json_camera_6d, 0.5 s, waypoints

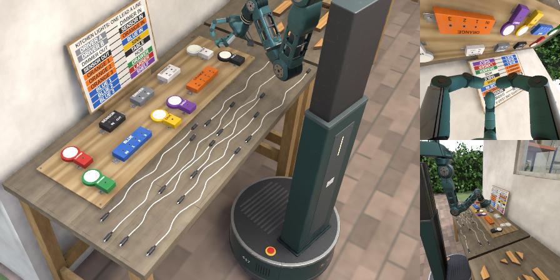R 16 -402 1976, -82 46 33, -40 -6 -91, 24, tips 0 -21 136, 18 10 137, -18 10 137. Base. Camera 1346, 1 -70 -71
{"arm": {"position": [0.016, -0.402, 1.976], "rotation": [0.403, 0.884, -0.237, -0.402, -0.062, -0.914], "gripper": 0.024, "thumb": [0.000, -0.021, 0.136], "index": [0.018, 0.010, 0.137], "middle": [-0.018, 0.010, 0.137]}, "base": [0.000, 0.000, 0.000]}

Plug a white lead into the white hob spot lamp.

{"arm": {"position": [0.132, -0.408, 2.068], "rotation": [0.795, 0.590, -0.143, -0.381, 0.303, -0.873], "gripper": 0.025, "thumb": [0.000, -0.021, 0.136], "index": [0.018, 0.010, 0.137], "middle": [-0.018, 0.010, 0.137]}, "base": [0.000, 0.000, 0.000]}
